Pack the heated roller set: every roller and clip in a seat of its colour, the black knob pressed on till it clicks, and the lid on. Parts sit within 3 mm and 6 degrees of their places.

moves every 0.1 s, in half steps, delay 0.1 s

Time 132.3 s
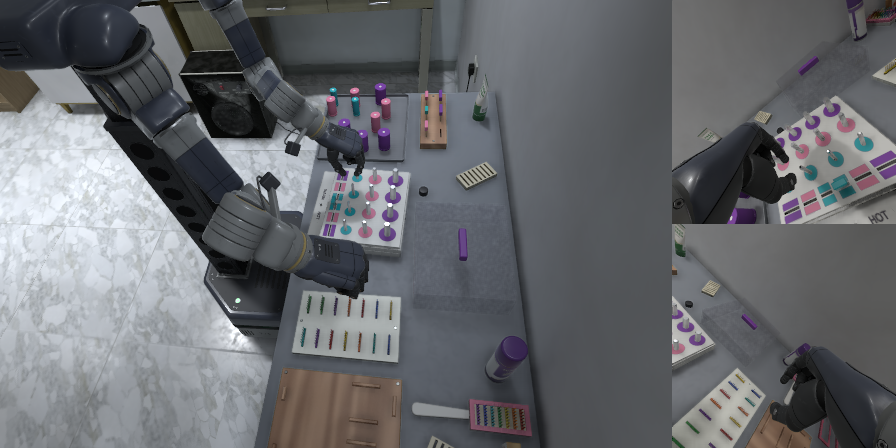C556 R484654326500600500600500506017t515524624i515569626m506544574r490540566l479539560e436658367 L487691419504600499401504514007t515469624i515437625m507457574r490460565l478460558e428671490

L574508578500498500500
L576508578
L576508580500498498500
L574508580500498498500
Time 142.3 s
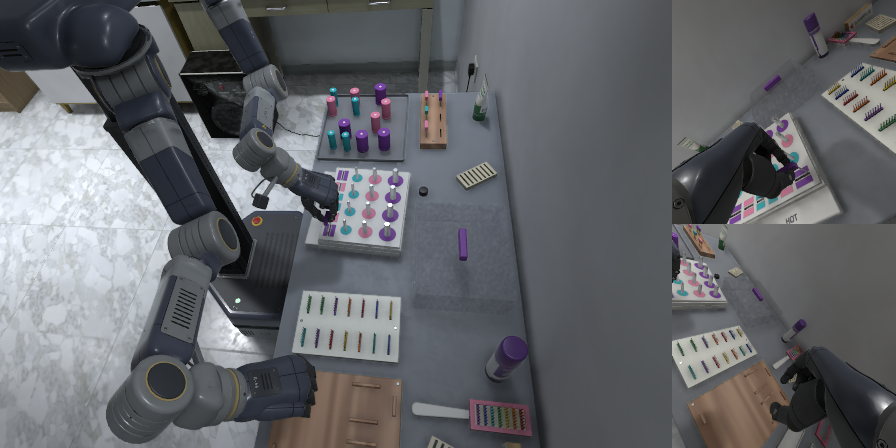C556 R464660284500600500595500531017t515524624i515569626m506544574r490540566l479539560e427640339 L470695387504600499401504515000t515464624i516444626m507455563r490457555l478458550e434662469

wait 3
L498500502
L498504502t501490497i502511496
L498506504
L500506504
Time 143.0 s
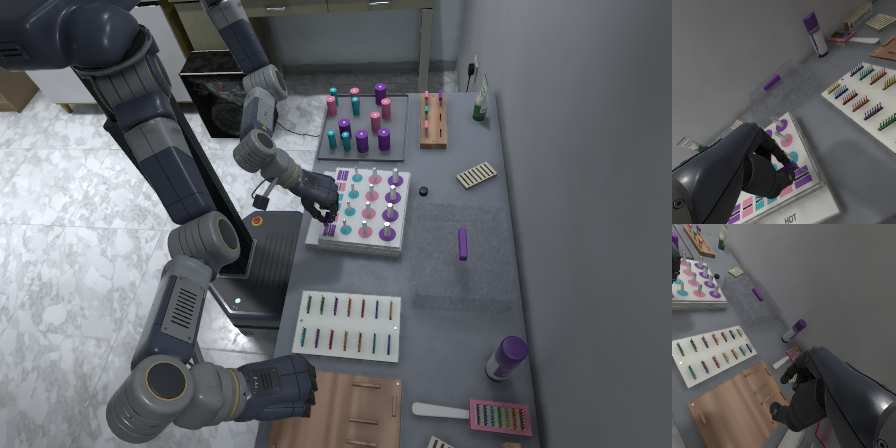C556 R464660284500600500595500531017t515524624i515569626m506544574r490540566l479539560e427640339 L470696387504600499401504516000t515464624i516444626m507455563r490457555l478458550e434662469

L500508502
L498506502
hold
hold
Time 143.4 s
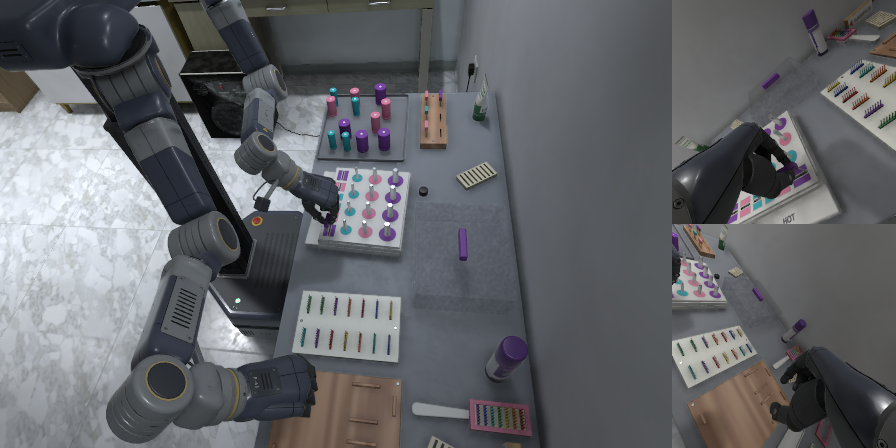C556 R464660284500600500595500531017t515524624i515569626m506544574r490540566l479539560e427640339 L470698387504600499401504515000t515464624i516445626m507455563r490457555l478458550e434663470

hold
L500502502
L500506502
L498508502
L498510502
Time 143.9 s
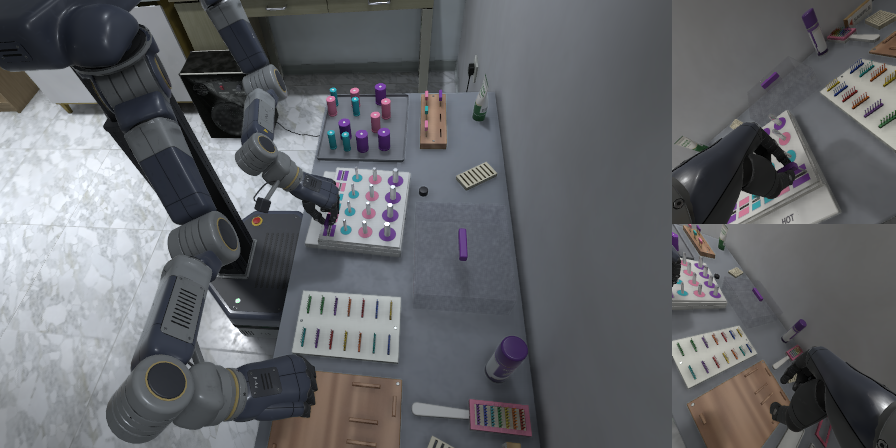C556 R464660284500600500595500531017t515524624i515569626m506544574r490540566l479539560e427640339 L470699387504600499401504515000t515464624i516445626m507455563r490457555l478458550e434663470

L498510502
L498510502
L498508502
L498506502
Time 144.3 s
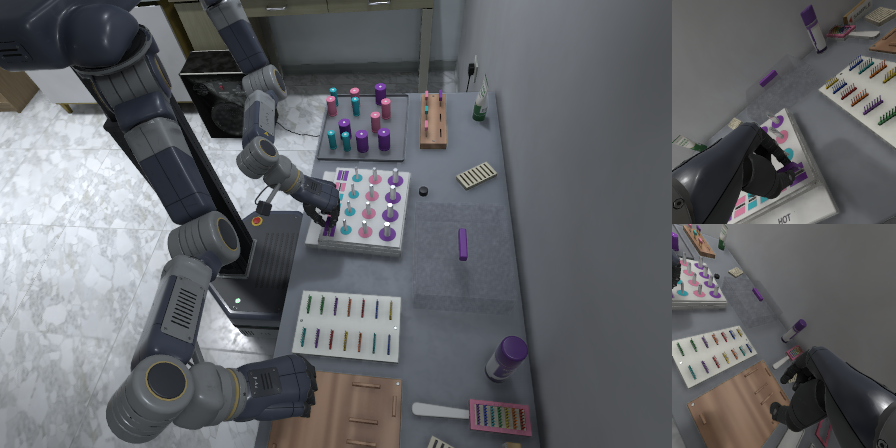C556 R464660284500600500595500531017t515524624i515569626m506544574r490540566l479539560e427640339 L470701387504600499401504515000t515464624i516445626m507455563r490457555l478458550e433663470

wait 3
Lt501494498i501506498
Lt500499500i500501500
Lt500501500i500499500
Lt500503500i500497500
Lt500504500i499496500
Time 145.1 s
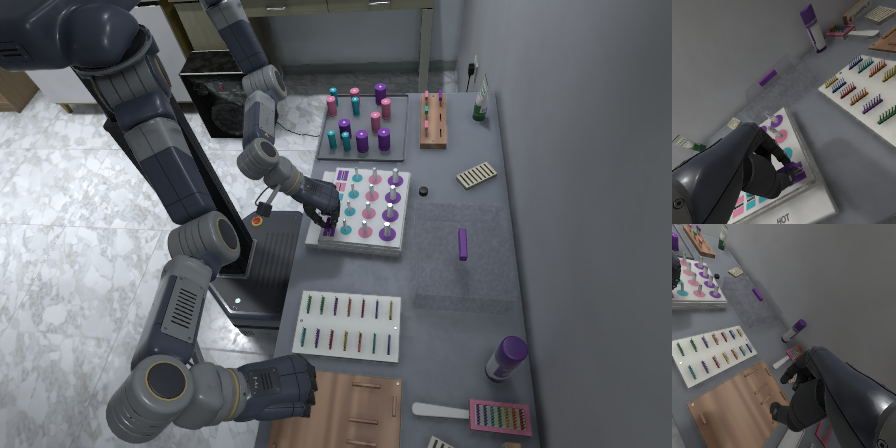C556 R464660284500600500595500531017t515524624i515569626m506544574r490540566l479539560e427640339 L470702387504600499401504516001t515465624i516443626m507455563r490457555l478458550e433663470

Lt500505500i499494500m500500502r500501502l500501501
Lt500503500r500501504l500501503
Lt500501500m500501507r500502507l501502506
Lm500501504r500501506l501501504
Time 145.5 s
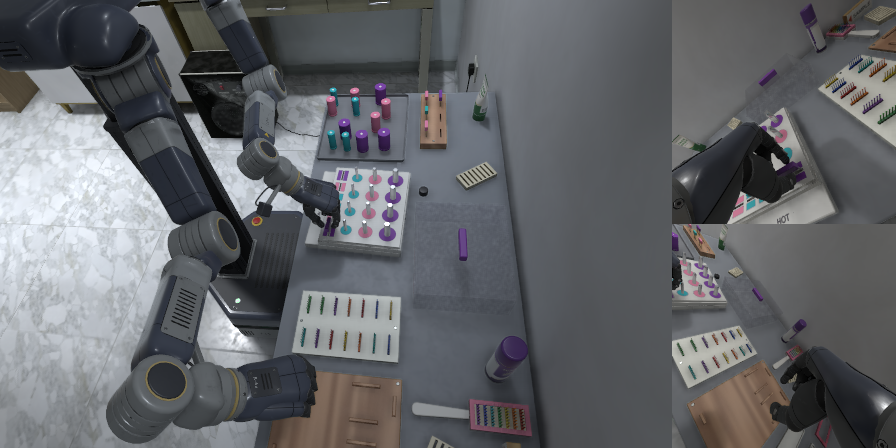C556 R464660284500600500595500531017t515524624i515569626m506544574r490540566l479539560e427640339 L470702387504600499401504515008t515470624i515438626m507455565r490458557l478459552e433663470

Lm500503505r500501503
L500488502m500501504r500500502l501502503
L500468504r500500502
L508452514
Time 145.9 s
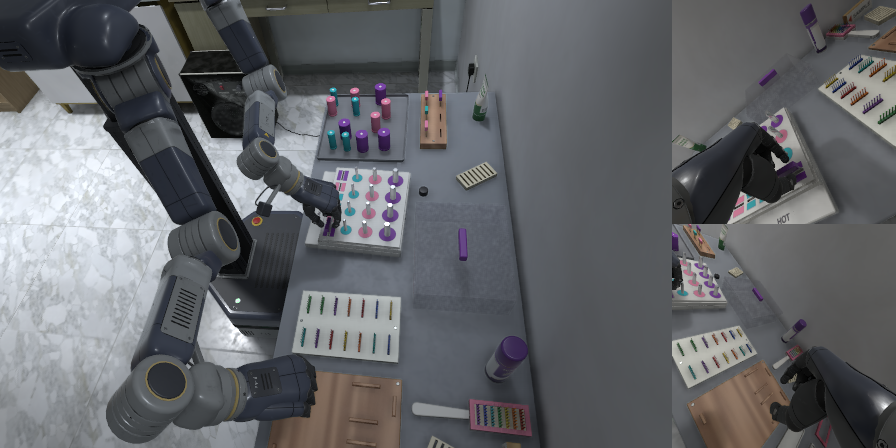C556 R464660284500600500595500531017t515524624i515569626m506544574r490540566l479539560e427640339 L470701387504600499401504515007t515470624i515437626m507458571r490460563l479460556e433663470

L525446539m499499502r500500502l500500501
L542458563500498500500r500500502l500499501
L554482579e507518550
L560500586
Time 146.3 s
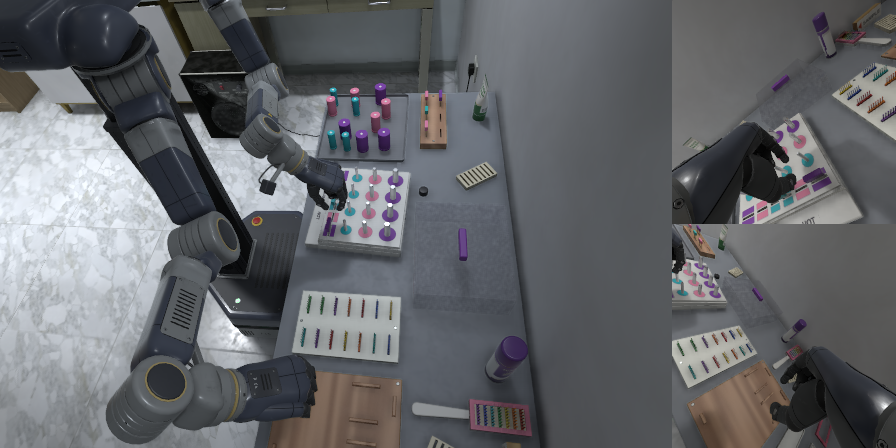C556 R463660284500600500595500531017t515524624i515569626m506544574r490540566l479539560e427640339 L475691395504600498401504515008t515470624i515437626m506457573r490460565l479461559e434664474

L560506588502498498500
L560506586
L560506586500498500500
L560506588
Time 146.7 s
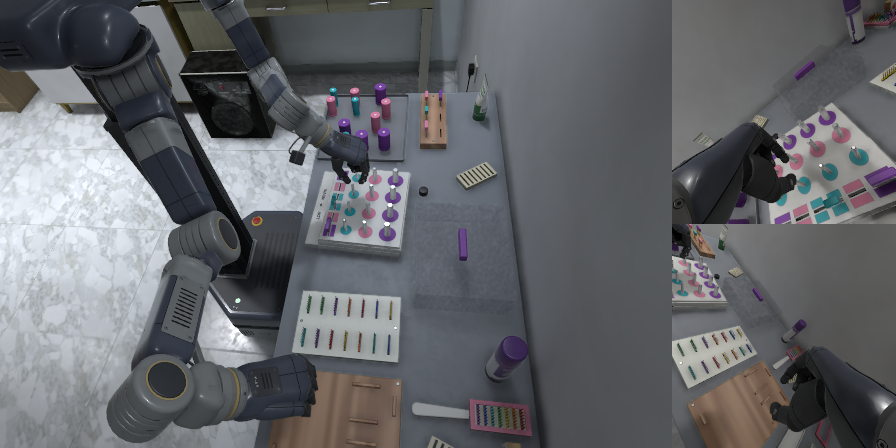C556 R464660284500600500595500531017t515524624i515569626m506544574r490540566l479539560e427640339 L489692413504600499401504514008t515470624i515437626m506457574r490460566l479461559e432669487

L562506588
L562506588500498498500
L560504588
L560504588500498500500
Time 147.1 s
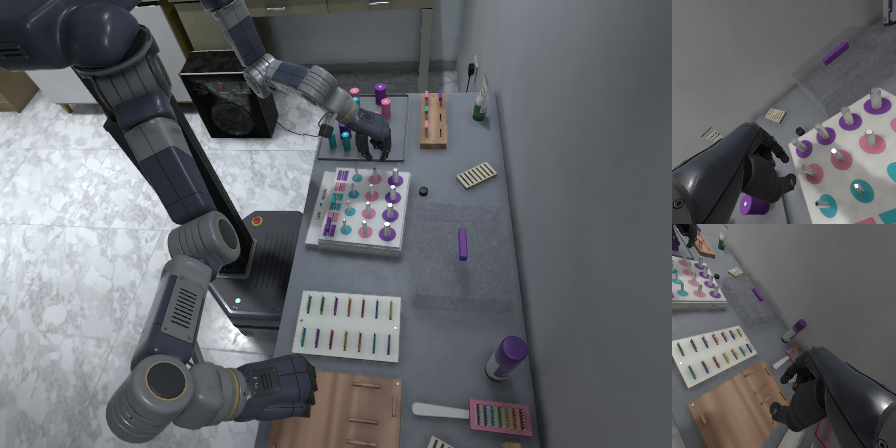C556 R464660284500600500595500531017t515524624i515569626m506544574r490540566l479539560e427640339 L503693432504600499401504513008t515470624i515437626m506457574r490460566l479461559e428671494

L560506588500498500500
L560506588
L560506586500498498500
L562504586
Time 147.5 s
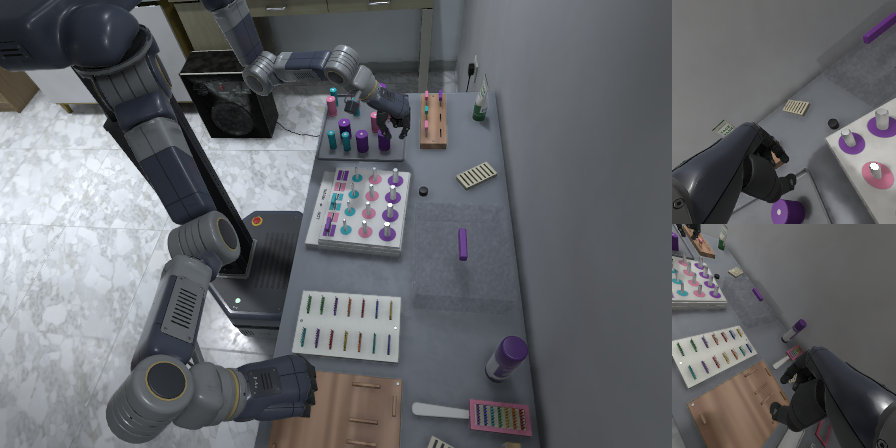C556 R464660284500600500595500531017t515524624i515569626m506544574r490540566l479539560e427640339 L517695452504600499401504512008t515470624i515437626m506457574r490460566l479461559e428671497

L562504588500498500500
L560506588
L560506588
L560504588500498498500
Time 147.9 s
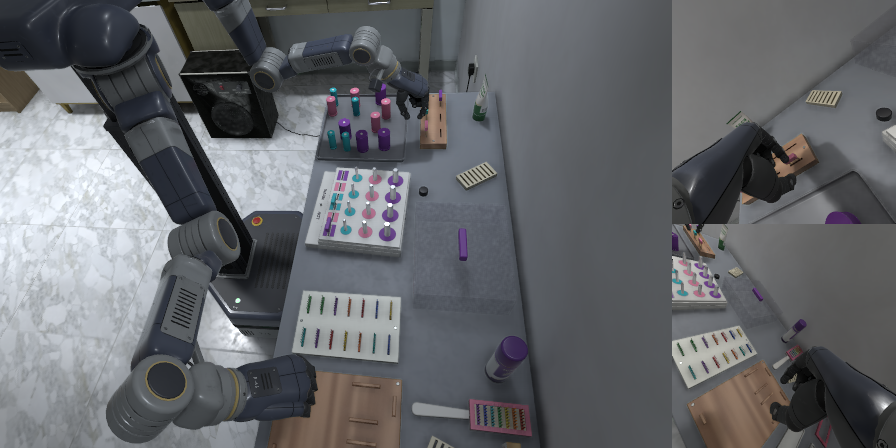C556 R464660284500600500595500531017t515524624i515569626m506544574r490540566l479539560e427640339 L531696470504600499401504511008t515470624i515437626m506457574r490460566l479461559e433670499

L560504588
L560506586500498500500
L560504586
L550506573500498498500
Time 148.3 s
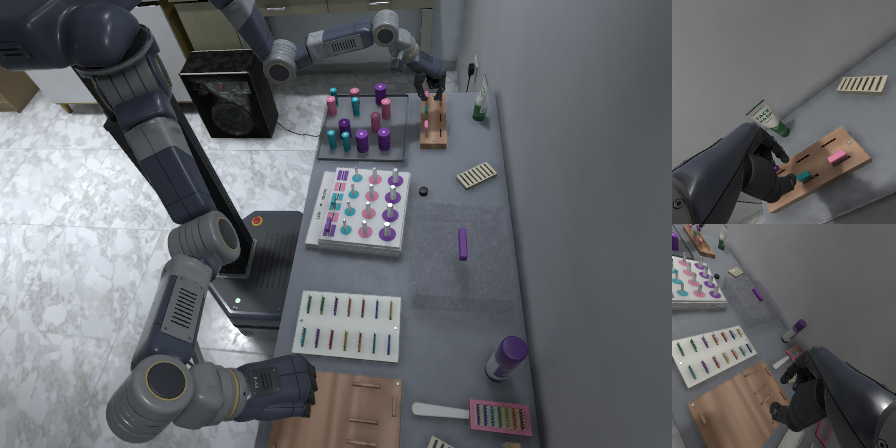C556 R464660284500600500595500531017t515524624i515569626m506544574r490540566l479539560e427640339 L545698489504600499401504510008t515470624i515437626m506457574r490460566l479461559e442667502

L533512551
L515514526
L506506510
L500500504
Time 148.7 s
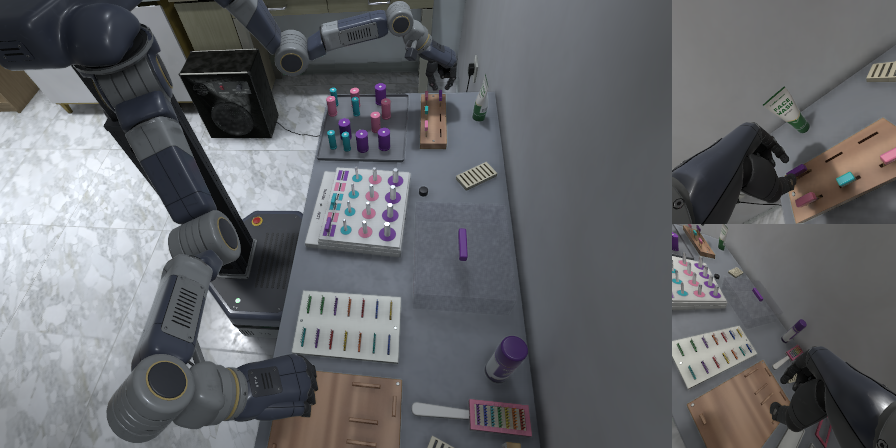C556 R464660284500600500595500531017t515524624i515569626m506544574r490540566l479539560e427640339 L553700501504600499400504509008t515470624i515437626m506457574r490460566l479461559e448663505

L498500502
hold
hold
L498506502
L496516502
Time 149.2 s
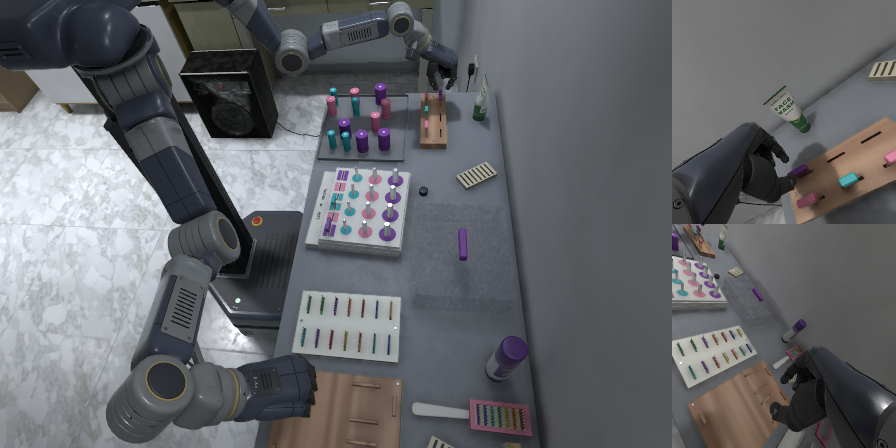C556 R464660284500600500595500531017t515524624i515569626m506544574r490540566l479539560e427640339 L553701501505600499400505509008t515470624i515437626m506457574r490460566l479461559e448663505

L496522502
L498522502
L498518502
L498508502
